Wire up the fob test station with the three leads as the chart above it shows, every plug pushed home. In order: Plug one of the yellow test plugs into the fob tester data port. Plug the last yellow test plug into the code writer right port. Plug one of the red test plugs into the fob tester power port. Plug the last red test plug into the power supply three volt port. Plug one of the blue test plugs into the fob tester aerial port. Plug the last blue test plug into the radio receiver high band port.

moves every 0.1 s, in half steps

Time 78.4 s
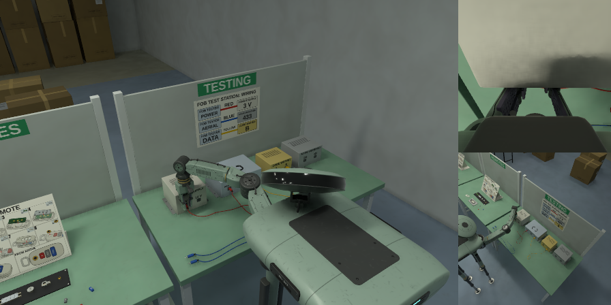C530 R437772590502600497585500552027e517718554

R513454477500498500500
R518454454500490500500e535464497
R524464430500478500500e548462498
R525484411500462500500e554474501
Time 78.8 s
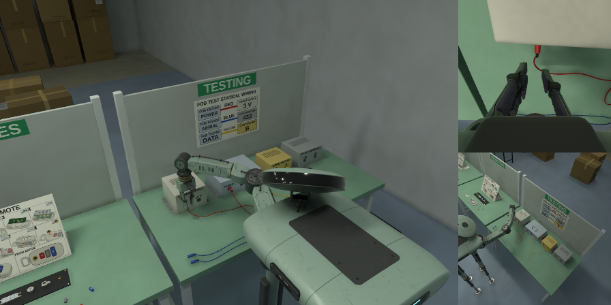C530 R441763580502600497581500558027e525711553

R522500403500448500500e550488502
R518504405499442501500e538494503
R518504410499438501500
R517502417499438501500
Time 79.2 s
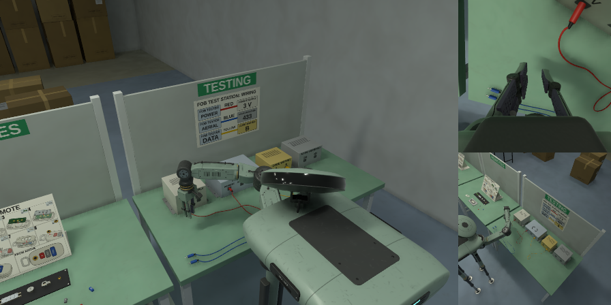C530 R445763561502600499553500585027e533710554

R515504419499438501500
R515502419499438501500e514504502
R515502419499438501500e510502501
R517502417500438500500e506504503
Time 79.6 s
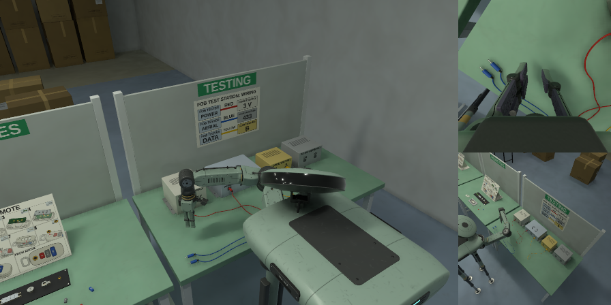C530 R448764545501600500511500599027e537710554

R518502416499440499500e502508504
R517504417497446500500e497508503
R513506425499456501500
R512508434499466501500
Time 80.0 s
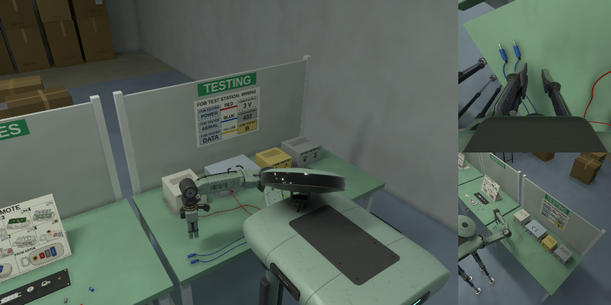C530 R452764528500600501473499596027e537712555

R511508444500472500500
R508506461499482499500
R503504479499490499500
R501502490
